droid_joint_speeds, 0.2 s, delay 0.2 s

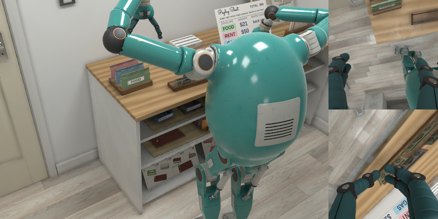R joints 69 83 -55 124 89 -72 -2, 418 -240 170, 17 20 -97, 47 84 26, 7, tips 0 -14 144, 12 10 145, -12 10 145. L joints -28 109 74 113 -59 111 -50, 284 387 393, 0 1 -100, 1 -100 -1, 126, tips 0 75 145, 12 -74 147, -12 -74 147. Torso joints 470. Base. Camera -1066 718 1059, 76 -24 -60, -29 -96 2

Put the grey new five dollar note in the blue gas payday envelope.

[-0.01, 0.01, 0.00, 0.00, 0.00, 0.01, -0.01, 0.91, 0.000, 0.006, -0.003, 0.000, 0.000, 0.000, 0.000, 0.000, 0.000, 0.00, 0.01, 0.00, 0.01, 0.01, 0.00, 0.01, 0.00, 0.000, 0.000, 0.000, 0.000, 0.000, 0.000, 0.000, 0.000, 0.000, 0.000, -0.009, 0.120, 0.11]
